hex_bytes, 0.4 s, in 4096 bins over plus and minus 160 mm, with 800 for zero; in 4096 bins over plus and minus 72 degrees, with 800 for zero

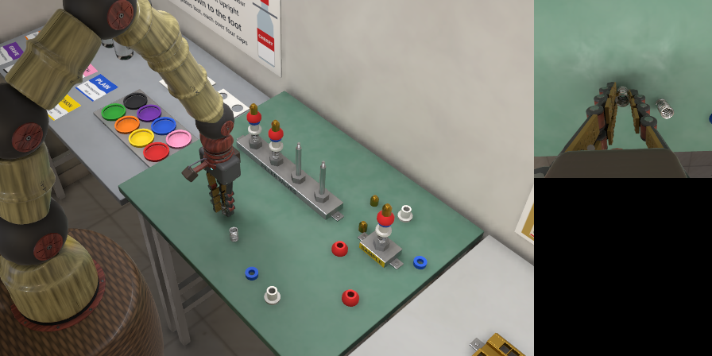R -132 1160 1010, 0 100 1, 65 0 -76, 19. Base. Camera 1203, -2 73 69, 100 3 0

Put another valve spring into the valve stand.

ACD8874DD800800800FFD800800800
